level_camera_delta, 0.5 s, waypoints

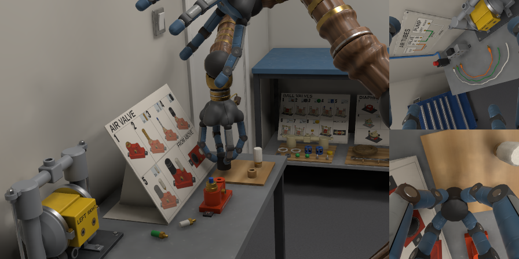R 44 640 1614, 0 100 0, 26 0 -97, 36, tips 0 -26 179, 27 0 179, 0 30 179, -29 0 178. L -39 199 1127, -75 61 -24, 3 40 92, 195, tips 0 110 179, 110 0 179, 0 -110 179, -110 0 179. Camera 705, -2 32 95, 100 7 0

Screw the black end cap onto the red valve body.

R493442467501442500485t500516492i477500488m500477489r520499490 L500500500r500500500
